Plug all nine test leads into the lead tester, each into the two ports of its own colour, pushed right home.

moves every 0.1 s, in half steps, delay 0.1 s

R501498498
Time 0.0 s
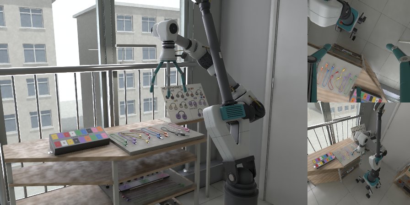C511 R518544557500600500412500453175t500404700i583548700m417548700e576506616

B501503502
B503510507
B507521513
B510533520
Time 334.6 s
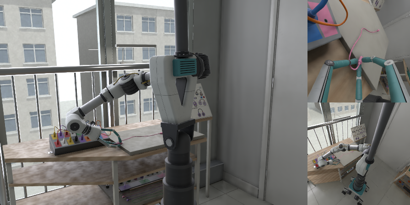C511 R449626604570555545570459441008t500492699i513509699m494504699e469538598

R498432503494506529500
R499426506491508537500
R497428508491508541500t500510497i486491495m512492495
R495430508490510543500t500512496i484490494m514491494
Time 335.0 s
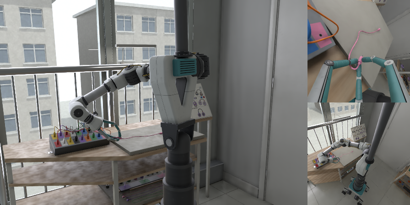C511 R447617605561568541574469441008t500492699i513508699m494504699e472527610

R492434509489510545500t500510497i486491495m512492495
R491436511489510545500t500512496i484490494m514491494
R490440513489510545500t500510496i486491494m512492494
R490444513490510543500t500509497i488492495m511493495
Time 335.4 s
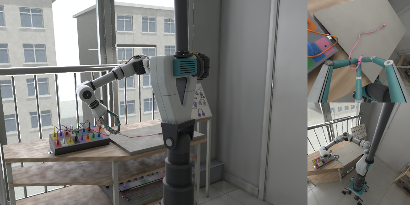C511 R445607607544584533577484438008t500492699i513508699m494504699e482514624

R487448513490510543500
R487452513490510543500e577456557
R486456515489510545500e581462555
R486462515489510545500e587476557
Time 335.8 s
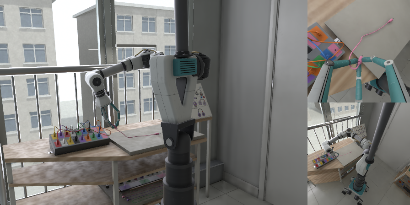C511 R442600609523594526575499434008t500492699i513508699m494504699e494506635

R485468517489510545500e586484551
R485474517489510545500e587498549
R484476518490510546500
R488486516490510546500
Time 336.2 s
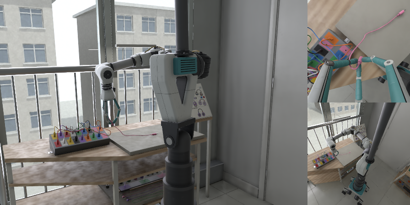C511 R437595611500598518570513430008t500492699i513508699m494504699e508502644

R485490517490508546500
R487496518490508546500
R484504518490508543500
R483514520491508541500
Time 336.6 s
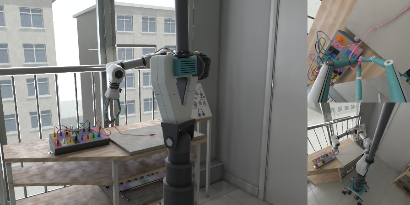C511 R434594614475596514561526425008t500492699i513508699m494504699e522504651

R478528524492508535500
R476544527495506527500
R477554526
R479554522e503532502
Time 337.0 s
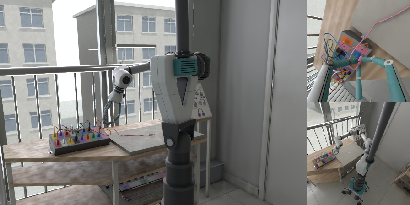C511 R429599618458590511552533421008t500492699i513508699m494504699e533510654

R483544516e497522501
R490530508e496512500
R494516501
R498508499
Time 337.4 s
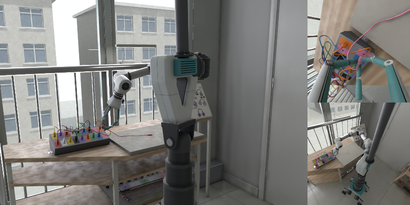C511 R426606621457589510551534421008t500492699i513508699m494504699e532515654

hold
hold
hold
hold
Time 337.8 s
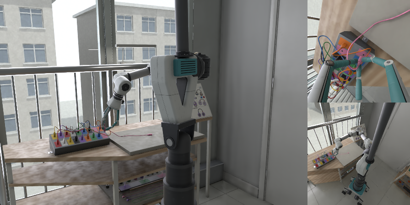C511 R426607622457589511551534421008t500492699i513508699m494504699e532515654

hold
R504504498499498509500
R504512498498496515500
R508516495498494518500
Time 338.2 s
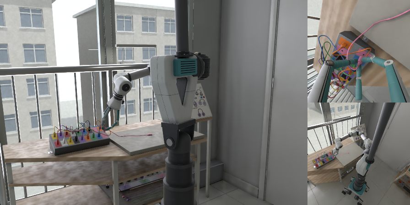C511 R426608621453588510551536422008t500492699i513508699m494504699e534516655

R507516493499494513500
hold
hold
hold
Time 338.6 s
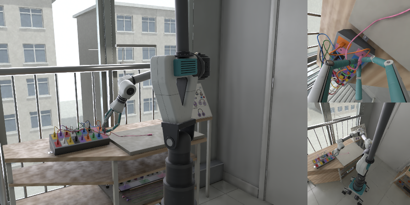C511 R426610621448585508551538423008t500492699i513508699m494504699e537518655

hold
hold
hold
hold
